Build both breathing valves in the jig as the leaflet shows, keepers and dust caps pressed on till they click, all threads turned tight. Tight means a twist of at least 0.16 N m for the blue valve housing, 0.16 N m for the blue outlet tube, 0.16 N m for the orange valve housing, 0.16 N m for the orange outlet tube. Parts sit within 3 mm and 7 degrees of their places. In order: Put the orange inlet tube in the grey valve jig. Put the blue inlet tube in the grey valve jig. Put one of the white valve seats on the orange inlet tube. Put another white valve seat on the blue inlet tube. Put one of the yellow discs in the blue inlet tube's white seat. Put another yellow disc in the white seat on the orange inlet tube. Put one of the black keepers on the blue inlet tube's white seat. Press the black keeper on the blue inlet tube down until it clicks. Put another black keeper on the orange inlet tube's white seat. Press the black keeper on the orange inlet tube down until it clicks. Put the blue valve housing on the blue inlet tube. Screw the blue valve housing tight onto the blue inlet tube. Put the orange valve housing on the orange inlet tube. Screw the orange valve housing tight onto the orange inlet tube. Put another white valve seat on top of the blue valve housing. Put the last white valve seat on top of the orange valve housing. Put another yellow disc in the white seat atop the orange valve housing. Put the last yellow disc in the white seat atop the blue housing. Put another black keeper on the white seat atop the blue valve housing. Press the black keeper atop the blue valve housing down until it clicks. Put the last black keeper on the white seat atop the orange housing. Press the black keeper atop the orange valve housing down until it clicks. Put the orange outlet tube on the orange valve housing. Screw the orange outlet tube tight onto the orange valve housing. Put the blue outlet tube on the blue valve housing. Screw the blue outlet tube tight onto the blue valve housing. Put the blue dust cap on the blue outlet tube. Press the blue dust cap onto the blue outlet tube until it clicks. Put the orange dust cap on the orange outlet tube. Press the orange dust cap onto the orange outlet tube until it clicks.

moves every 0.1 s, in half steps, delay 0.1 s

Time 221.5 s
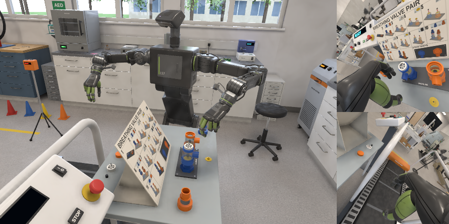C525 R399623545500600500487500401063t515507624i524586626m506586625r490541566l478539559e380587641 L557622463500600500583500556052t515487624i524420626m506420625r490460566l478460559e621576536

B500500574
B500500577
B501500577
B501500575
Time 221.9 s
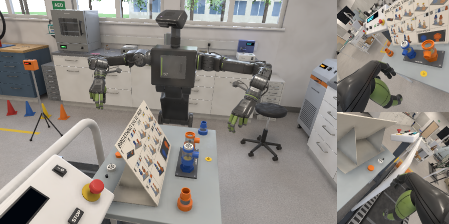C525 R416623523500600500507500400063t515507624i524586626m506586625r490541566l478539559e378587610 L587622475500600500570500571052t515487624i524420626m506420625r490460566l478460559e636576564

B500500572
B500501566
B500501559
B500500550
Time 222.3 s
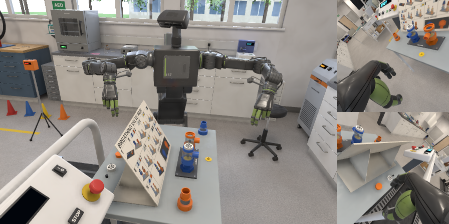C525 R437623505500600500528500404063t515507624i524586626m506586625r490541566l478539559e381587583 L614622494500600500553500585052t515487624i524420626m506420625r490460566l478460559e644576590

B500500541
B501500530
B500500519
B500500508
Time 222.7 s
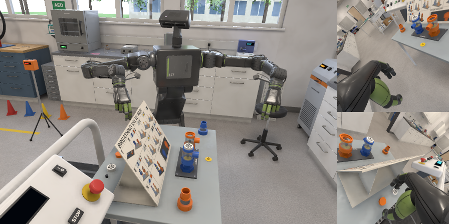C525 R450623497500600500539500408063t515507624i524586626m506586625r490541566l478539559e385587570 L628622506500600500543500590052t515487624i524420626m506420625r490460566l478460559e646576603

hold
hold
hold
hold
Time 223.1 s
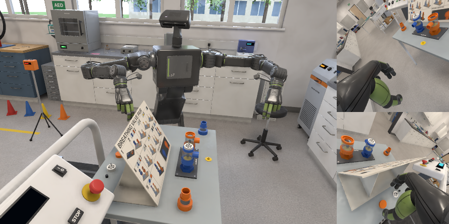C525 R451623497500600500539500408063t515507624i524586626m506586625r490541566l478539559e385587570 L628622507500600500543500590052t515487624i524420626m506420625r490460566l478460559e646576603

Re503510497
Re509538495
Re516560492
Re522568489
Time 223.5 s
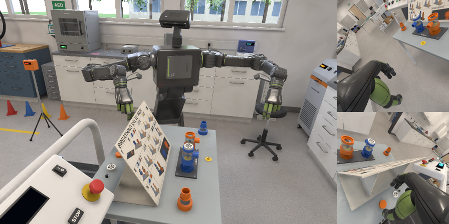C525 R451623497500600500539500408063t515507624i524586626m506586625r490541566l478539559e387594569 L628622507500600500543500590052t515487624i524420626m506420625r490460566l478460559e646576603

Re526574491
Re534572488
Re537568485
Re530550486
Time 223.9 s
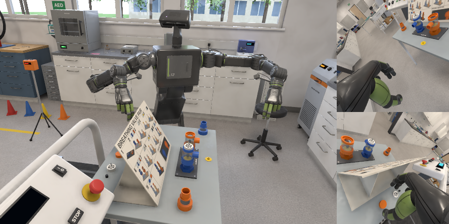C525 R451623496500600500539500408063t515507624i524586626m506586625r490541566l478539559e394610567 L628622507500600500543500590052t515487624i524420626m506420625r490460566l478460559e646576603

hold
R500498503
hold
hold
R500480503
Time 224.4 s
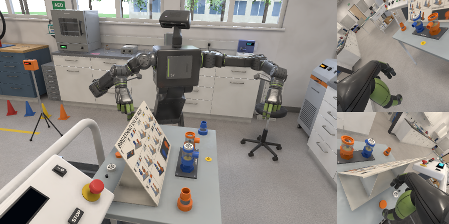C525 R451623497500600500539500408063t515507624i524586626m506586625r490541566l478539559e396613566 L628622507500600500543500590052t515487624i524420626m506420625r490460566l478460559e646576603

R500458503
R500434503e495464468
R500418503e492450462
R500410503e483418467
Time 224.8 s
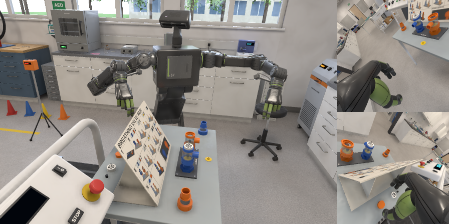C525 R451612497500600500539500408063t515507624i524586626m506586625r490541566l478539559e394605560 L628622507500600500543500590052t515487624i524420626m506420625r490460566l478460559e646576603

R500412503e484422474
R498424504
R500442503e502466477
R498468501e500480490
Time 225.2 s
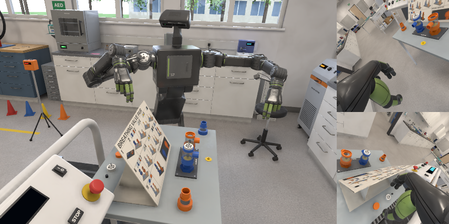C525 R451595497500600500539500408063t515507624i524586626m506586625r490541566l478539559e393592554 L628622507500600500543500590052t515487624i524420626m506420625r490460566l478460559e646576603

hold
hold
hold
B499500500
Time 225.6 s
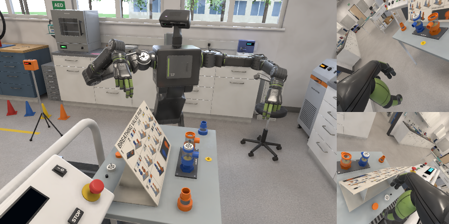C525 R451593497500600500539500408063t515507624i524586626m506586625r490541566l478539559e392591554 L628622507500600500543500590052t515487624i524420626m506420625r490460566l478460559e646575603

B491503499
B478509497
B464515495
B455518494
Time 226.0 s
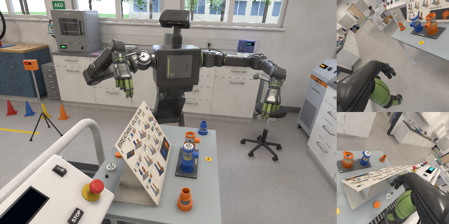C525 R451594505500600501538501408063t515507624i524586626m506586625r490541566l478539559e393590565 L628622514500600501544499590052t515487624i524420626m506420625r490460566l478460559e647575612

B453519494
B458517495
B470512497
B486505498
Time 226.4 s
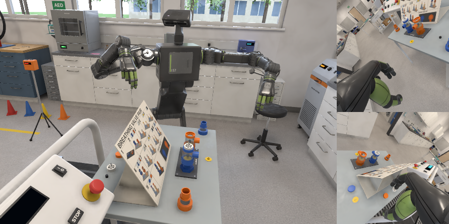C525 R453592529500600499537499407063t515507624i524586626m506586625r490541566l478539559e396591585 L631621535500600499545501589052t515487624i524420626m506420625r490460566l478460559e650575628

hold
hold
hold
hold
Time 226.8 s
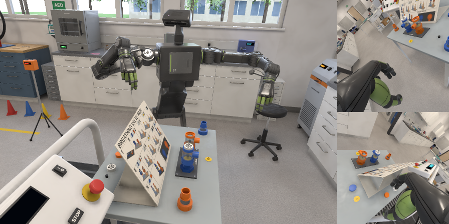C525 R452594525500600500537500407063t515507624i524586626m506586625r490541566l478539559e395591586 L630622531500600501545500589052t515487624i524420626m506420625r490460566l478460559e650575628

hold
hold
R501498502
hold
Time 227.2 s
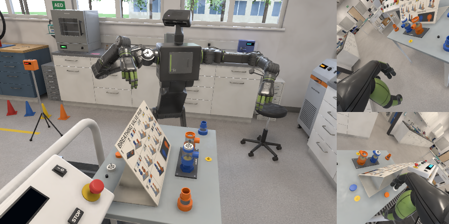C525 R453592528500600500537500407063t515507624i524586626m506586625r490541566l478539559e396591586 L630621534500600500545500589052t515487624i524420626m506420625r490460566l478460559e650575629

hold
R500474503e499480493
R499444506e505468478
R498420501
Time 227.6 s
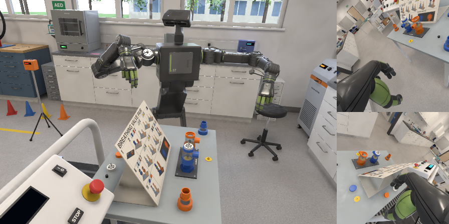C525 R452587527500600500536500407063t515507624i524586626m506586625r490541566l478539559e396587583 L630622533500600500545500589052t515487624i524420626m506420625r490460566l478460559e650575629

R498408491500502500500t500501500e530462442
R491416466500508500500t500506500i500498500m500497500e528450449
R483440441500512500500t500503500i500497500e519446466
R476484427500516500500t500507500m500497500e507464486
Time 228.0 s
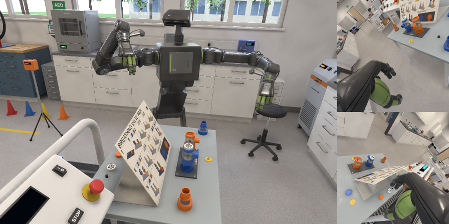C525 R450570517500600501530501405058t515511624i524584626m506584625r490541566l478539559e402577573 L630622533500600500545500589052t515487624i524420626m506420625r490460566l478460559e650576629

R473522419497518500500t500499500i500499500m500499500e505490493
R471548418497518500500t500499500e506512492
R473558419497518500500
R474560421498518501500
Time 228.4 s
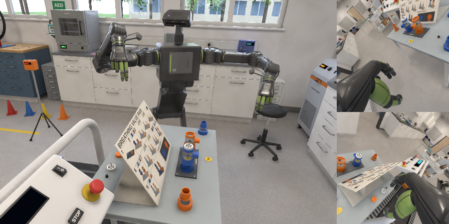C525 R444581499500600501517501401057t515511624i524583626m506583625r490541566l478539559e403578571 L630622533500600500545500589052t515487624i524420626m506420625r490460566l478460559e650575629

R477562421498518501500
R477562421497518500500
R477562421497518500500
R475562422499516498500
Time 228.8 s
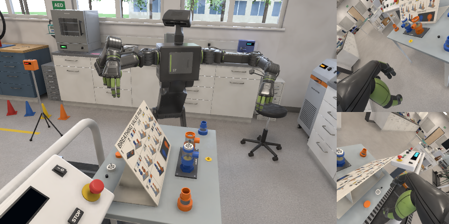C525 R439593484500600501505501400057t515511624i524583626m506583625r490541566l478539559e408581566 L630622533500600500545500589052t515487624i524420626m506420625r490460566l478460559e650575629

R476564424499516498500
R478568425497516500500
R480572431498516501500
R482578440498514501500
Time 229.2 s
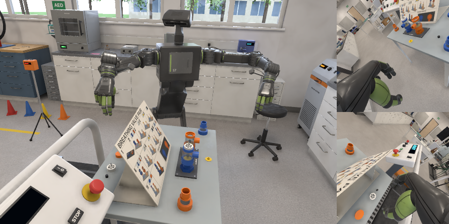C525 R434608467500600501493501400057t515511624i524583626m506583625r490541566l478539559e416585560 L630622533500600500545500589052t515487624i524420626m506420625r490460566l478460559e650575629

R484586449497512500500
R487594459497510500500
R490600469497508500500
R495604481
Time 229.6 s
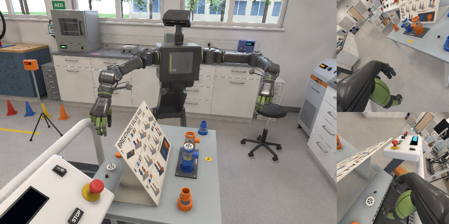C525 R431627458500600501486501401057t515511624i524583626m506583625r490541566l478539559e423590556 L630622533500600500545500589052t515487624i524420626m506420625r490460566l478460559e650575629

R496604493498502501500
R499602498
R500596500
R500576503
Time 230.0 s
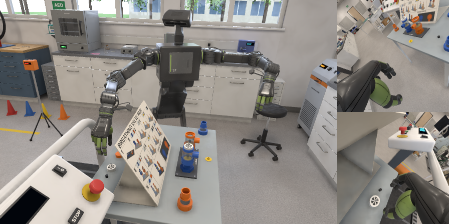C525 R431652456500600501485501401057t515511624i524583626m506583625r490541566l478539559e427598556 L630622533500600500545500589052t515487624i524420626m506420625r490460566l478460559e650575629

R501550504
R500524503
hold
hold
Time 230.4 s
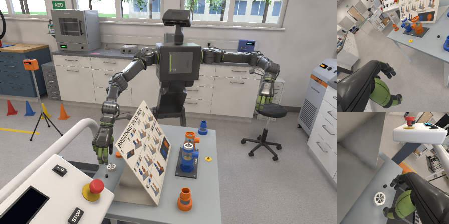C525 R431657456500600500485500401057t515511624i524583626m506583625r490541566l478539559e428601556 L630622533500600500545500589052t515487624i524420626m506420625r490460566l478460559e650575629

hold
hold
R500496503
hold
R501496502
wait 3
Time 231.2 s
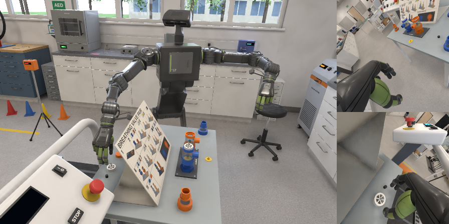C525 R431657456500600500485500401057t515511624i524583626m506583625r490541566l478539559e429600556 L630622533500600500545500589052t515487624i524420626m506420625r490460566l478460559e650575629

R505516503
R511536501t500505500i500495500m500495500
R511544501
R508540501t500505500i500495500m500495500
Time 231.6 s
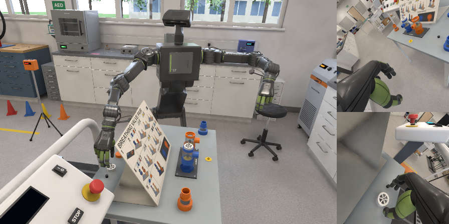C525 R433663456500600500485500401050t515514624i524580626m506579625r490541566l478539559e432603555 L630622533500600500545500589052t515487624i524420626m506420625r490460566l478460559e650575629

R504536502t500504500
R503530503t501513498i499494499m500494498r500500498l501500499
R498516504t500504500i500497500m500497500r500499500l501500500
Rt500497500i500501500m500501500r500500501
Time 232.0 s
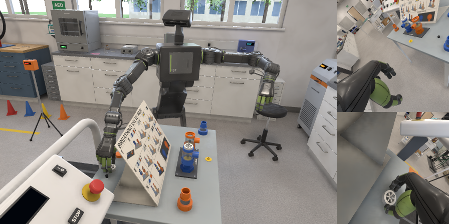C525 R433670456500600500485500401037t516523624i523575625m506574624r490540565l479539559e435604554 L630622533500600500545500589052t515487624i524420626m506420625r490460566l478460559e650575629

hold
Rt500503500i500495500m501496500
Rt500504500i500495500m500496500
Ri500495500m500496500
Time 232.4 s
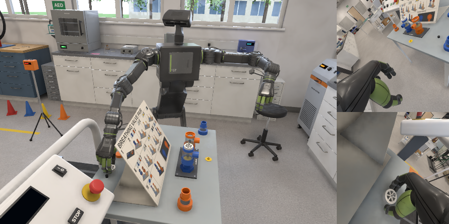C525 R433670456500600500485500401037t515520624i524573626m506573625r490540566l479539559e435604554 L630622533500600500545500589052t515487624i524420626m506420625r490460566l478460559e650575629

Rt500499500m500496500
Ri500499500m500496500
Rm500498500
Rt501512498i499495499m500497499r500500499
Rt501521496i499491498m500494498r500500497l500500497
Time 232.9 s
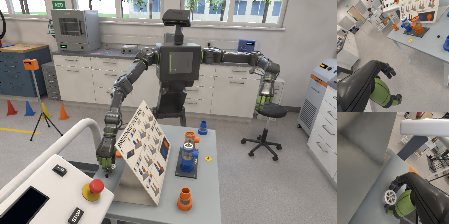C525 R433670456500600500485500401037t515519624i524572626m506570625r490540566l479539559e435604554 L630622533500600500545500589052t515487624i524420626m506420625r490460566l478460559e650575629

Rt501514498i499494499m500496499
Rt501514497i499492498m500494498r500500497
Rt501517496i499490498m500492497r500500497l501501498
Rt501518496m500491497l501501498
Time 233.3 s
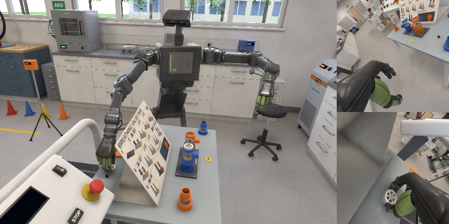C525 R433670456500600500485500401033t515522624i524571625m506571625r490540563l479540556e435604554 L630622533500600500545500589052t515487624i524420626m506420625r490460566l478460559e650575629

Rt501520495i499488497m500490497r500500497l501501498
Rl500500498
Rr500501497l500500498
Re502490496
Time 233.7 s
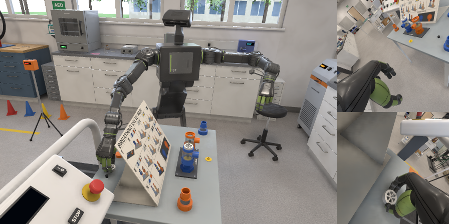C525 R433670456500600500485500401033t515522624i524570625m506570625r490540560l479541554e435604554 L630622533500600500545500589052t515487624i524420626m506420625r490460566l478460559e650575629

Rt502520495i498489498r500501498l500501498
R500496503e499482493
Rr500501498e498478491
hold
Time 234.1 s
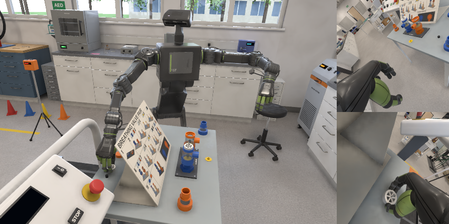C525 R433670456500600500485500401033t515522624i524570626m506570625r490541557l478541552e434601553 L630622533500600500545500589052t515487624i524420626m506420625r490460566l478460559e650575629

Re502484493
Re504480492
Re504482492
Re505484493
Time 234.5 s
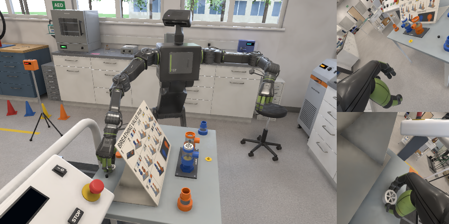C525 R433670456500600500484500401033t515522624i524570626m506570625r490542556l478541551e434597552 L630622533500600500545500589052t515487624i524420626m506420625r490460566l478460559e650575629

Re506484492
hold
R501496502e509492495
Re509494495
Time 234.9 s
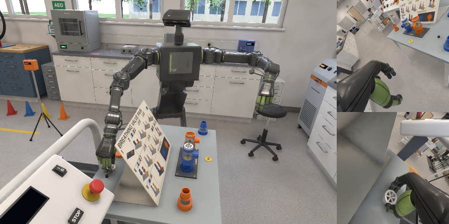C525 R433670456500600500484500401033t515522624i524570626m506570625r490542556l478541551e434594551 L630622533500600500545500589052t515487624i524420626m506420625r490460566l478460559e650575629

hold
hold
R499476508500498500500
R498454520500496500500
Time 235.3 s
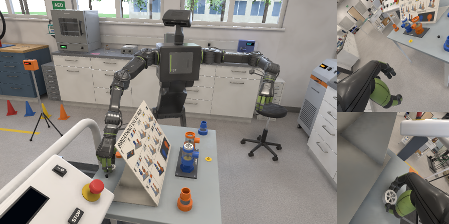C525 R433670456500600500485500401033t515522624i524570626m506570625r490542556l478541551e433592551 L630622533500600500545500589052t515487624i524420626m506420625r490460566l478460559e650575629

R496452542498492501500t503522495m499490497r499501499
R496462568500486500500t503520495
R497464582499482498500t503522495
R499462591500480500500t503524493i498487496m500489496
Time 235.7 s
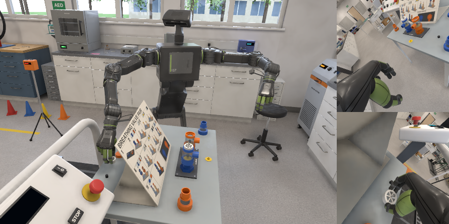C525 R433661466500600500492500400033t516522624i524570626m506570625r490543556l478542551e414582561 L630622533500600500545500589052t515487624i524420626m506420625r490460566l478460559e650575629

R499460597500478500500t502527492i498485496m500488496
R499460597502476499500t502528491m500487495
R499460597502476499500
R499460597502478499500
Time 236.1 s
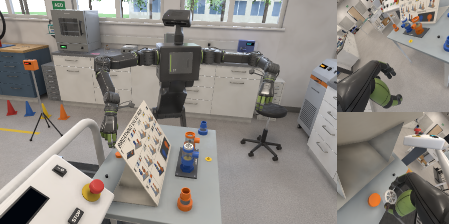C525 R433652486500600499509499400032t516523624i524570626m506570625r489543556l478542551e398577578 L630622533500600500545500589052t515487624i524420626m506420625r490460566l478460559e650575629

R499460597500478500500
R499462597501478502500
R499460597503478500500
R498462595502478499500
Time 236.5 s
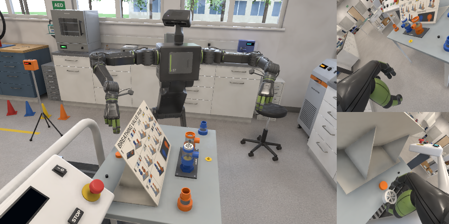C525 R433644507500600499524499403032t516523624i524570626m506570625r489543556l478542551e389576597 L630622533500600500545500589052t515487624i524420626m506420625r490460566l478460559e650575629

R499466581502480499500
R500474560501484502500
R499484534501490502500
R499494514t500524493i499486496m500489496
